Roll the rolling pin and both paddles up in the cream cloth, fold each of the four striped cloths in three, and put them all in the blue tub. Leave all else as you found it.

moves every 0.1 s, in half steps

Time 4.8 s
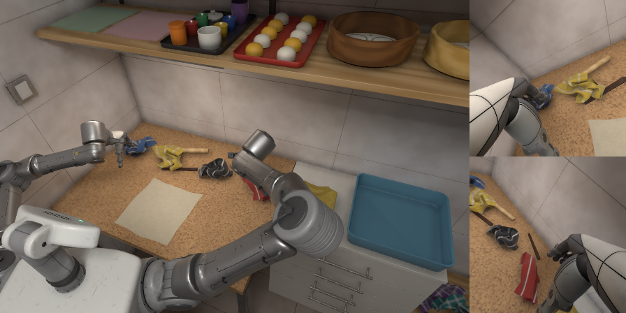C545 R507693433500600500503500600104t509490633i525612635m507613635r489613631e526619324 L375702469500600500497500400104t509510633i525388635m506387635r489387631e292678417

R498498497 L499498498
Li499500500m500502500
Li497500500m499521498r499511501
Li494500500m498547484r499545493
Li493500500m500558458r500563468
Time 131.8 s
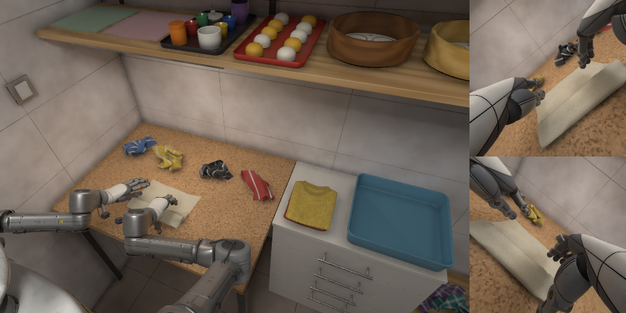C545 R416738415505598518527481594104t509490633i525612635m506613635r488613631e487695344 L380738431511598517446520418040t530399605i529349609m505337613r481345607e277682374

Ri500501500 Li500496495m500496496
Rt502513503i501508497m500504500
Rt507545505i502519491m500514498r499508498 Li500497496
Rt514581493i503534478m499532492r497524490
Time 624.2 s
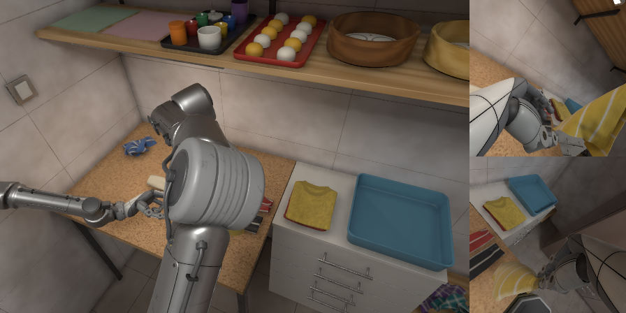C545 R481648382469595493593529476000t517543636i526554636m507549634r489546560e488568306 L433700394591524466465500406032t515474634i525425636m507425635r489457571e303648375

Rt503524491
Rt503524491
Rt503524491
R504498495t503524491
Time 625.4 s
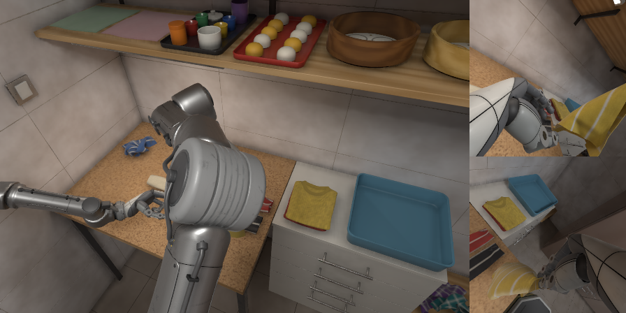C545 R481648382469595493593529476000t517543636i526554636m507549634r489546560e488568306 L433700394591524466465500406032t515474634i525425636m507425635r489457571e303648375

Rt503524491
Rt503524491
Rt503524491
Rt503524491
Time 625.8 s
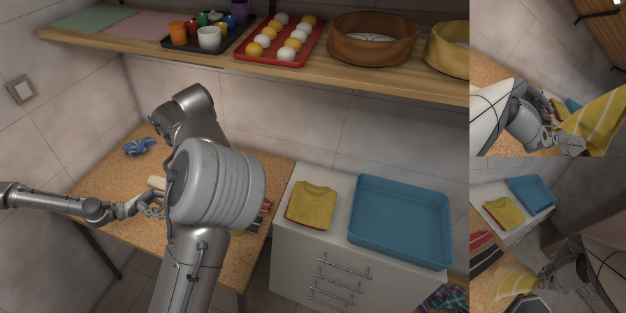C545 R481648382469595493593529476000t517543636i526554636m507549634r489546560e488568306 L433700394591524466465500406032t515474634i525425636m507425635r489457571e303648375

Rt503524491
Rt503524491
Rt503524491
Rt503524491
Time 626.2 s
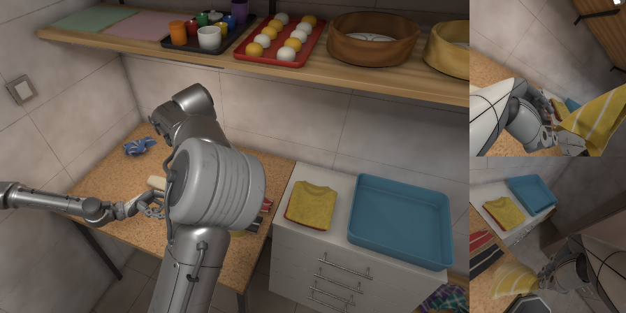C545 R481648382469595493593529476000t517543636i526554636m507549634r489546560e488568306 L433700394591524466465500406032t515474634i525425636m507425635r489457571e303648375

Rt503524491
Rt503524491
Rt503524491
Rt503524491
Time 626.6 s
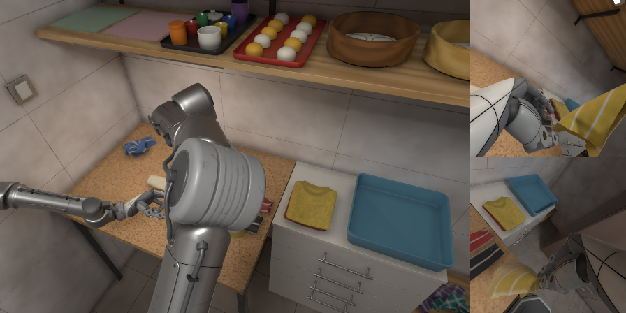C545 R481648382469595493593529476000t517543636i526554636m507549634r489546560e488568306 L433700394591524466465500406032t515474634i525425636m507425635r489457571e303648375

R502498495500504500500t503524491
R500498496501506497500t503524491
R498498497502510495500t503524491
R496498498501514490500t503524491
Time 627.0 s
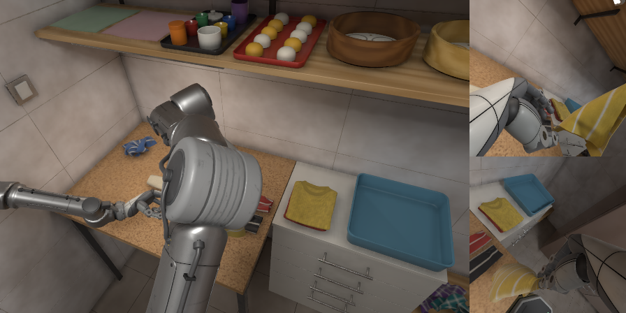C545 R481648382471596495592527471000t517543636i526554636m507549634r489546560e487568306 L433700394591524466465500406032t515474634i525425636m507425635r489457571e303648375

R494498497502516487500t503524491
R494498497503518485500t503524491
R494498497503522485500t503524491
R495498498503522485500t503524491
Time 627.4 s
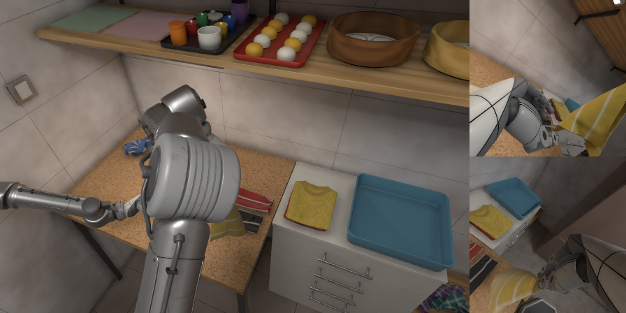C545 R480648382481598500589518459000t517543636i526554635m507549634r489546560e481567308 L433700394591524466465500406032t515474634i525425636m507425635r489457571e303648375

R495498498501522486500t503524491
R495498498501522486500t503524491
R494498497503520485500t503524491
R492498498503520485500t503524491
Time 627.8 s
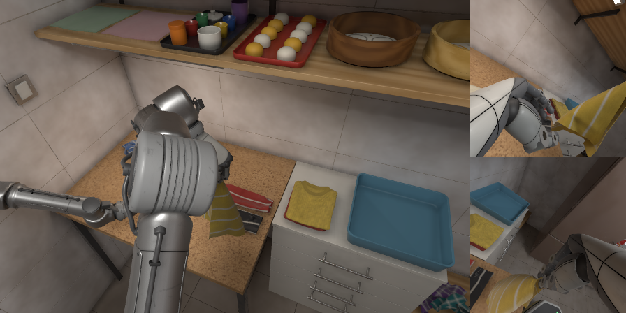C545 R479648383492600504584509446000t517543636i526554635m507549634r489546560e475568310 L433700394591524466465500406032t515474634i525425636m507425635r489457571e303648375

R492500498503522485500t503524491
R495500498501522486500t503524491
R495498498501522486500t503524491e462518522
R493500499503520485500t503524491
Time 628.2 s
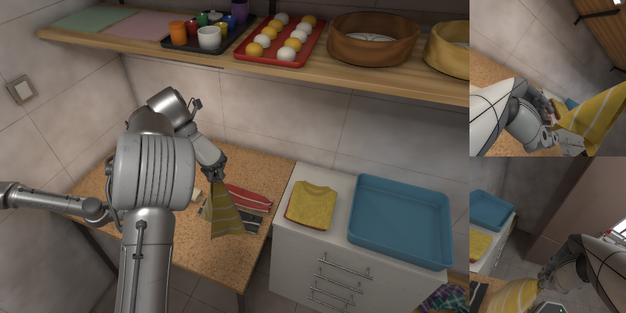C545 R478648383503600505574501433000t517543636i526554635m507549634r489546560e468570314 L433700394591524466465500406032t515474634i525425636m507425635r489457571e303648375

R492498498503520485500t503524491
R494498497503522485500t503524491
R495500498502522487500t503524491
R496500500502518487500t503524491
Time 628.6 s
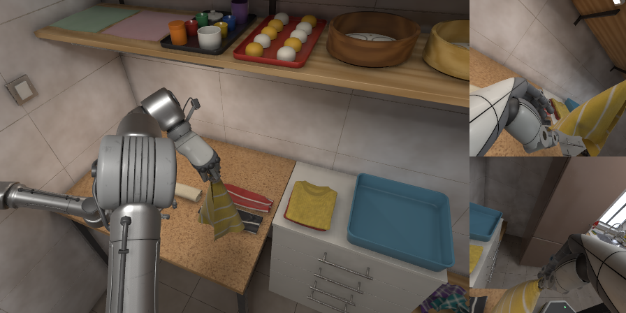C545 R477648384514599506564495423000t517543636i526554635m507549634r489546560e461573317 L433700394591524466465500406032t515474634i525425636m507425635r489457571e303648375

R496500498500516488500t503524491
R496500498501512490500t503524491
R498500497502508495500t503524491
Rt503524491
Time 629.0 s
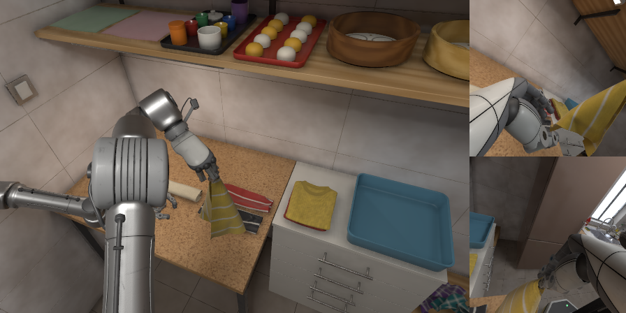C545 R476649384520598505557492418000t517543636i526553635m507549634r489546560e458575319 L433700394591524466465500406032t515474634i525425636m507425635r489457571e303648375

Rt503524491
Rt503524491
Rt503524491
Rt503524491
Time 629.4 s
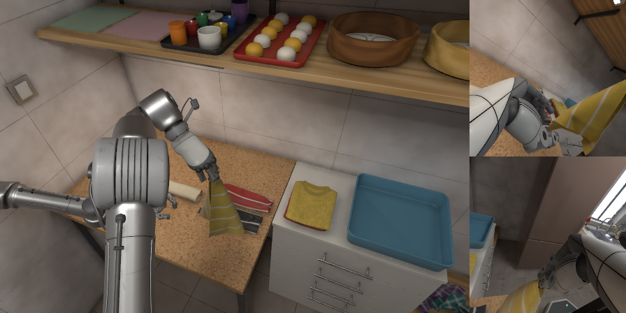C545 R476649384520598505557492418000t517543636i526553635m507549634r489546560e458575319 L433700394591524466465500406032t515474634i525425636m507425635r489457571e303648375

Rt503524491
Rt503524491
Rt503524491
Rt503524491
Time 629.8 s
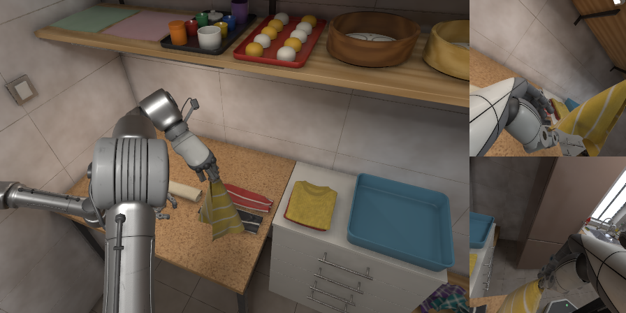C545 R476649384520598505557492418000t517543636i526553635m507549634r489546560e458575319 L433700394591524466465500406032t515474634i525425636m507425635r489457571e303648375

Rt503524491
Rt503524491
Rt503524491
Rt503524491
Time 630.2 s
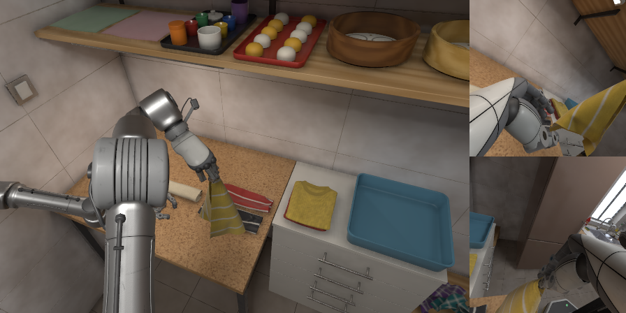C545 R476649384520598505557492418000t517543636i526553635m507549634r489546560e458575319 L433700394591524466465500406032t515474634i525425636m507425635r489457571e303648375

Rt503524491
Rt503524491
Rt503524491
Rt503524491
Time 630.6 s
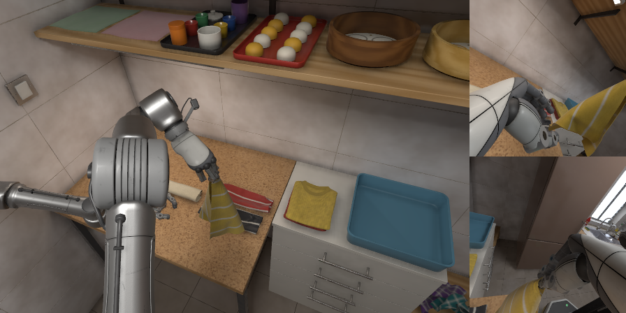C545 R476649384520598505557492418000t517543636i526553635m507549634r489546560e458575319 L433700394591524466465500406032t515474634i525425636m507425635r489457571e303648375

Rt503524491
Rt503524491
Rt503524491
Rt503524491
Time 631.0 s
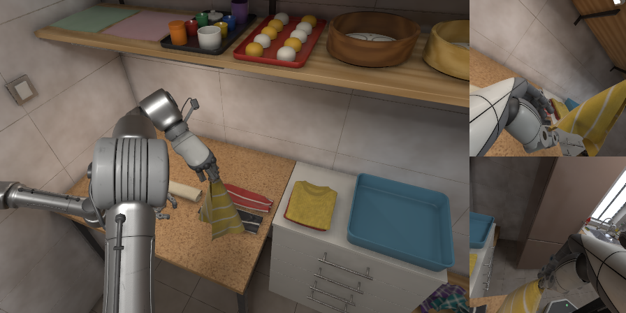C545 R476649384520598505557492418000t517543636i526553635m507549634r489546560e458575319 L433700394591524466465500406032t515474634i525425636m507425635r489457571e303648375

Rt503524491
Rt503524491
Rt503524491
Rt503524491
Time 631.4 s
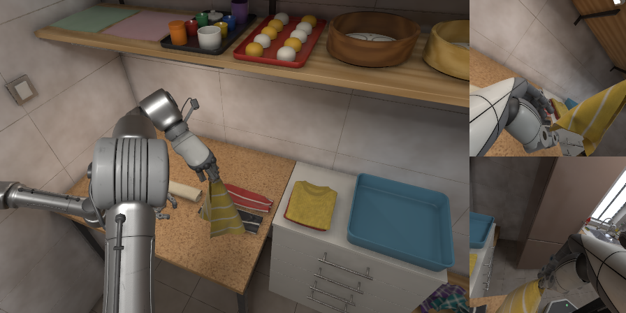C545 R476649384520598505557492418000t517543636i526553635m507549634r489546560e458575319 L433700394591524466465500406032t515474634i525425636m507425635r489457571e303648375

Rt503524491
Rt503524491
Rt503524491
Rt503524491
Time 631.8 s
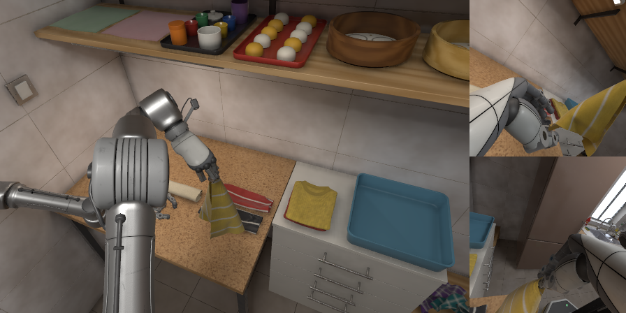C545 R476649384520598505557492418000t517543636i526553635m507549634r489546560e458575319 L433700394591524466465500406032t515474634i525425636m507425635r489457571e303648375

Rt503524491
Rt503524491
Rt503524491
Rt503524491
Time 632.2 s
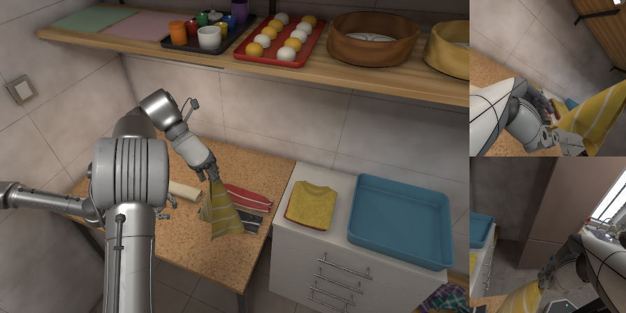C545 R476649384520598505557492418000t517543636i526553635m507549634r489546560e458575319 L433700394591524466465500406032t515474634i525425636m507425635r489457571e303648375

Rt503524491
Rt503524491
Rt503524491
Rt503524491
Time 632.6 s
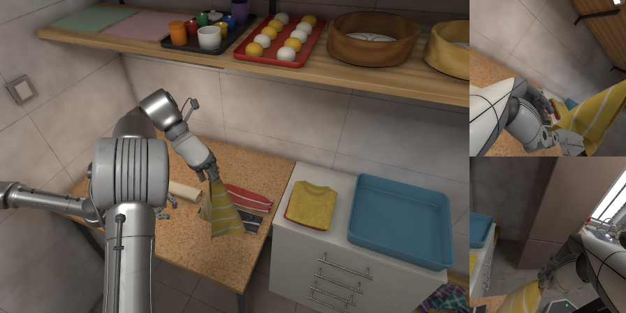C545 R476649384520598505557492418000t517543636i526553635m507549634r489546560e458575319 L433700394591524466465500406032t515474634i525425636m507425635r489457571e303648375

Rt503524491
Rt503524491
Rt503524491
Rt503524491
Rt503524491
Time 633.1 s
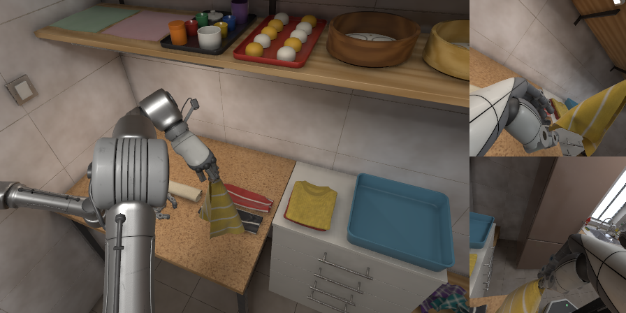C545 R476649384520598505557492418000t517543636i526553635m507549634r489546560e458575319 L433700394591524466465500406032t515474634i525425636m507425635r489457571e303648375

Rt503524491
Rt503524491
Rt503524491
Rt503524491
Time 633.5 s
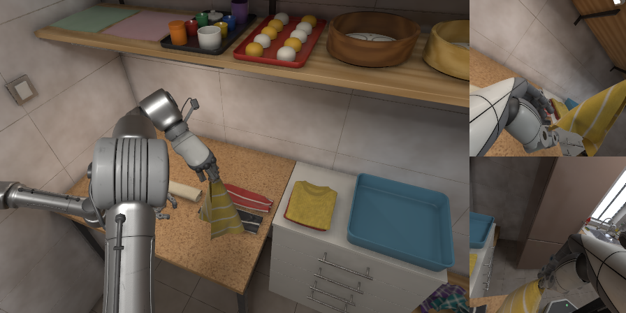C545 R476649384520598505557492418000t517543636i526553635m507549634r489546560e458575319 L433700394591524466465500406032t515474634i525425636m507425635r489457571e303648375

Rt503524491
Rt503524491
Rt503524491 Lt500499500i500502500m500501500
Rt503524491 L504498491500496500500t500498500
Rt503524491 L505500481500492500500t500493499i500504499m500503499r500500499
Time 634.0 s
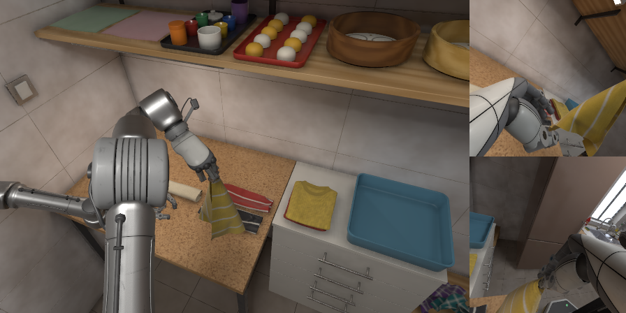C545 R476649384520598505557492418000t517543636i526553635m507549634r489546560e458575319 L433700393592524468467500406029t515472634i525427636m507426635r489457571e303648375

Rt503524491 L509500472501486502500t500499500i500501500m500501500r500499500
Rt503524491 L512500464501480502500t500496499i500503499m500503499r500500499
Rt503524491 L516502459500476500500t500502500i500499500m500500501r500500501
Rt503524491 L518504455500474500500
